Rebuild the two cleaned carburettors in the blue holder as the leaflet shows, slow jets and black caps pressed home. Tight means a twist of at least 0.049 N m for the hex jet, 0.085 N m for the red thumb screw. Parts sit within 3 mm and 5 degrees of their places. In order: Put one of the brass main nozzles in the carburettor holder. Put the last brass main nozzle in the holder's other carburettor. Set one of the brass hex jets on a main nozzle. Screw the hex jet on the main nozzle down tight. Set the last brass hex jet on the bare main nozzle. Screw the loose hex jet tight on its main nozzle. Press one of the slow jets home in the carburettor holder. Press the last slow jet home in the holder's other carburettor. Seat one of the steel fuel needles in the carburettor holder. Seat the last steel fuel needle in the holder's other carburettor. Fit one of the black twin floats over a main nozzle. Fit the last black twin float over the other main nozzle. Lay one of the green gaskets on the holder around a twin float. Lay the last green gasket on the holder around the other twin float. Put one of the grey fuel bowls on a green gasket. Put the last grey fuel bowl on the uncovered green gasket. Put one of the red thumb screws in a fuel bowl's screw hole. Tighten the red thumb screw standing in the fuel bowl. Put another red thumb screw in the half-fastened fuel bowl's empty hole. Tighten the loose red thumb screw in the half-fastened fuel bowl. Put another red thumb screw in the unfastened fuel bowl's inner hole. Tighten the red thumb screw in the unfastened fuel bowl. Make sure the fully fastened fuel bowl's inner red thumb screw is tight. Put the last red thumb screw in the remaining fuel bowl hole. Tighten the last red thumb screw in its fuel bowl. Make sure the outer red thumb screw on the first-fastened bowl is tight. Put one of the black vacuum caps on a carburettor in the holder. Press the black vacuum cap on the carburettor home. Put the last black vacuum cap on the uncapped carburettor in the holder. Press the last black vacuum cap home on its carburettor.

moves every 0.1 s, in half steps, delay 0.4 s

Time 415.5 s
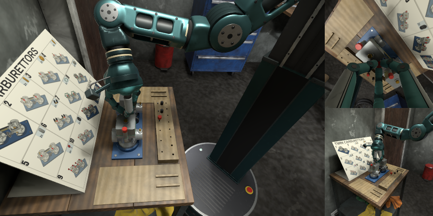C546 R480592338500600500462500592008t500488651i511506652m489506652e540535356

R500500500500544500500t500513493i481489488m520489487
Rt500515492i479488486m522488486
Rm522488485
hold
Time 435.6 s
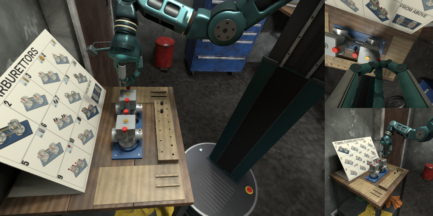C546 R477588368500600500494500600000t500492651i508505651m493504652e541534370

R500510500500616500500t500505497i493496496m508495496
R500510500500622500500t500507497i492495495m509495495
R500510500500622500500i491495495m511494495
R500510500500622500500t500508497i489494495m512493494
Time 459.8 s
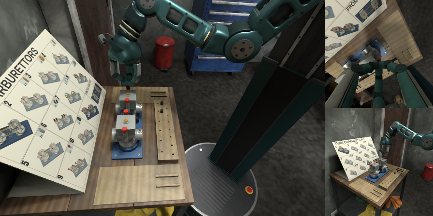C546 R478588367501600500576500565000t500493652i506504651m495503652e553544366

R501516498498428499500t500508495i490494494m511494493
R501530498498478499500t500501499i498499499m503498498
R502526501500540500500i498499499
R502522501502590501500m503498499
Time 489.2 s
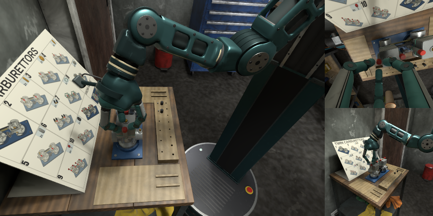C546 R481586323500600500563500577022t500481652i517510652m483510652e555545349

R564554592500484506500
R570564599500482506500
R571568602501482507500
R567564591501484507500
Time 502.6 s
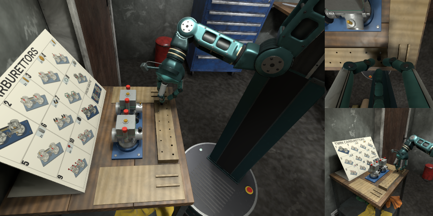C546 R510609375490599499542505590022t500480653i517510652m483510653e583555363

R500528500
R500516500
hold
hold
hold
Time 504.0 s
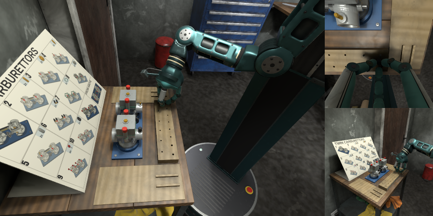C546 R510615375490599499542505590011t500486653i514508653m489506653e583555363

R500490500
R500482500
R500478500
R491472494499500502500
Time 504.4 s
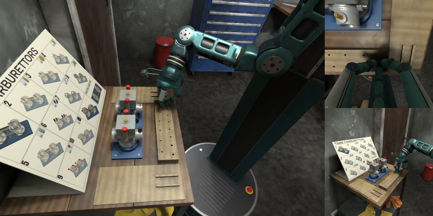C546 R511615375490599499542505590008t500486652i513507652m492505651e583555363

R481468484500500504500
R462460470500500506500
R450456458498500510500
R441458453497500512500
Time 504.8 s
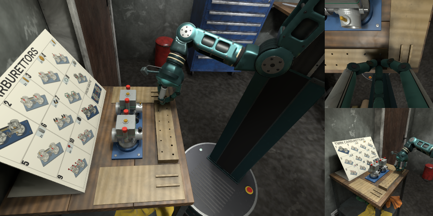C546 R510612375490599499542505590008t500487653i513507652m493504651e583555363

R445466454498500510500
R453474462499500508500
R466484471499500508500
R479490483
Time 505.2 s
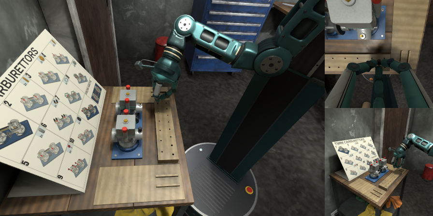C546 R502603368484599498542508590008t500487653i513507652m493504651e580555362

R490496492
hold
hold
hold
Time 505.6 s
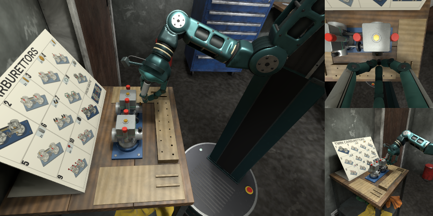C546 R493599361479598498541511590008t500487653i513507652m493504651e576554362

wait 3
R492506499
R486514499501500498500
R487520499
R494520500
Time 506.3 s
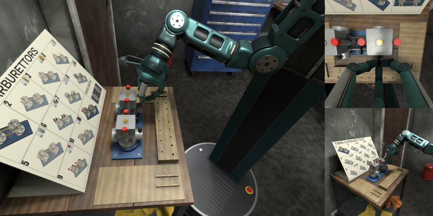C546 R493598360478598498541511590008t500487653i513507652m493504651e576554362

hold
R500504500
R500500500
hold
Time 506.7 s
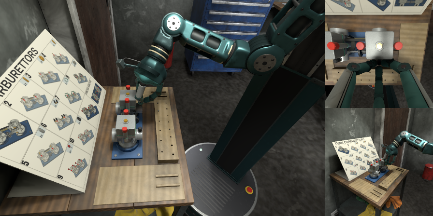C546 R491602360479598498541511590008t500487653i513507652m493504651e574553362

Rt500503499i497498499
Rt500501500i499499500
Rt500499500i501500500
Rt500499500i501501500m499501500
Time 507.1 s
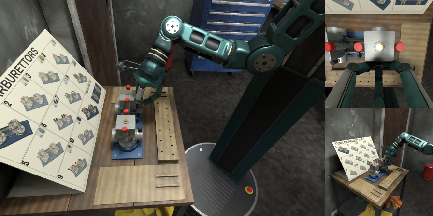C546 R491602360479598498541511590008t500486653i513507652m493504651e574553362

Rt500498499i502501499m498501500
Rt500497499i502501499m497502500
Rt500496500i503502500m496502500
Ri504502500
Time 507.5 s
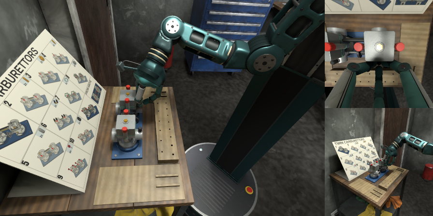C546 R491602360479598498542511590009t500485653i514508653m493504651e574553362

R500498500t500499500
R500492500i503502500
R498486499
R496482500500500504500i500500501
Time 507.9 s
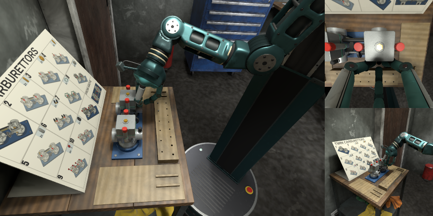C546 R491602360479598498542511590016t500482653i516509652m490506651e574553362

R494482500500498511500
R496488500i499499500
hold
hold
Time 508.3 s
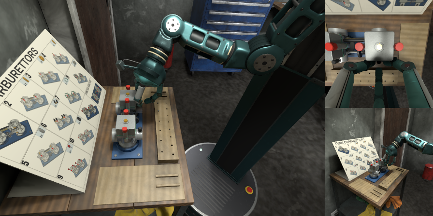C546 R490601360479598498542511590019t500481652i519511652m488507651e574553362

R496500499500500500500
hold
hold
Rt500505500i497498501m501499502
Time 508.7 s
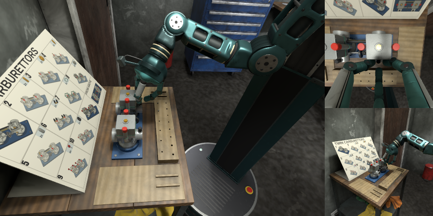C546 R490599361475597498541513590018t500481652i517510652m488507651e575554362

hold
Rt500505500i496498500m502499501
R497500497t500505500i495497500m504498500
Rt500505500i495497500m504497500
Rt500505500m504498500
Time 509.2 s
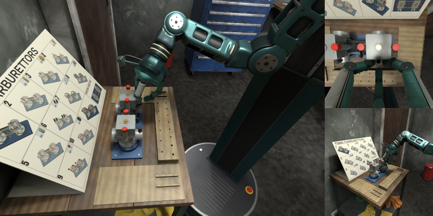C546 R490599361475597498541513590015t500484653i516509653m488507652e575554362

Rt500505500i495497500m505497500
Rt500505500i495497500
R498504499t500502499i498499499m502499499
R500510500t500506497i494496496m507496496
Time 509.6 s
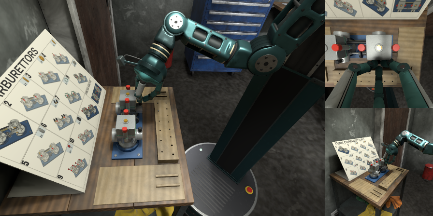C546 R490598360475597498541513590004t500490653i510506653m492505653e575554362

R500514500m508496496
R500516500
R500516500
R500520500t500508496i492495495m510494494
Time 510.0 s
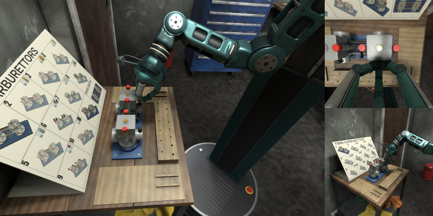C546 R490599360475597498541513590000t500492653i507504653m493504654e575554362

R500526500i492495496
R500530500
R501532498
hold
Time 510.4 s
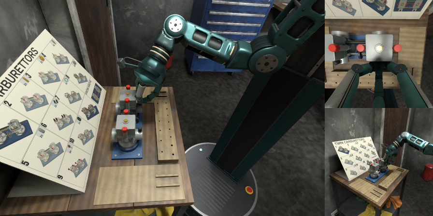C546 R490600360474596498541513590000t500493653i507504652m494504654e575554362

hold
hold
R499512497
R501492498
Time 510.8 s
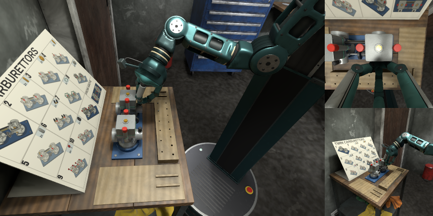C546 R490601360472596498540514590000t500493653i507504652m494504653e576554362

R508462501
R518438503
R520450504t500509496i490494495m511494494
R513478501t500510496i489494494m512493493
Rt500511495i488493493m513492492
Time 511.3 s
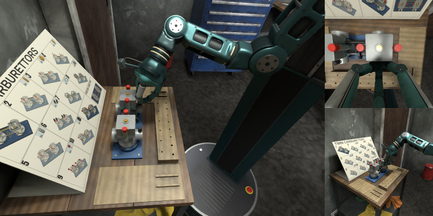C546 R490600360474597498540513591000t500493653i507504653m494504653e575554362

Rt500511494i487493492m514492491
Rt500512493i486492491m515491490
Rt500510495i489494493m513493492
Rt500504497i495497497m506496496
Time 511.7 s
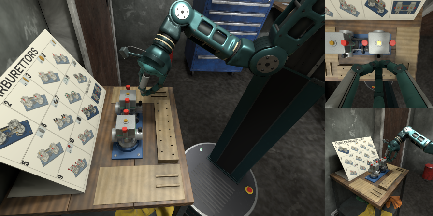C546 R493592361474597498541513590000t500493653i507504653m494504653e576554362

R500498500i496497497
hold
Rt500505498
Rm506497497
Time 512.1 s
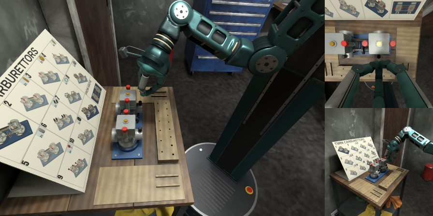C546 R492592361475597498541513590000t500493653i506504653m494504653e576554362

R500502500
R513484512501500498500t500501499i498499499m502499498
R534456533500500494500t500485501i512507501m488507501
R548440558501500487500t500472500i524514500m473515500
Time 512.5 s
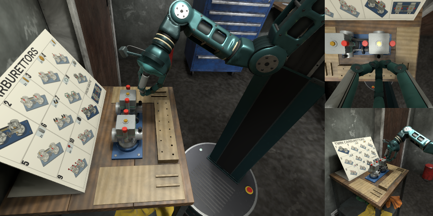C546 R492592361475597498541513590000t500492653i507504653m494504653e576554362

R548448579502500479500t500471500i529517500m471517500
R545460591504500480500t500477499m478513499
R543466597508500490500t500488499m489506499
R539470585511500500500
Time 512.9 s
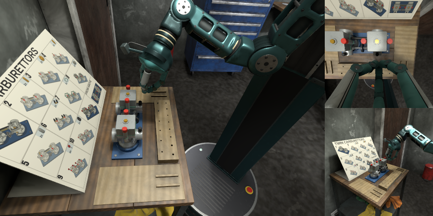C546 R496586365477597498541512591012t500484654i512507653m488507653e576554364

R531478562513502510500
R520486536511502511500t500501500
R511494515t500501500
hold
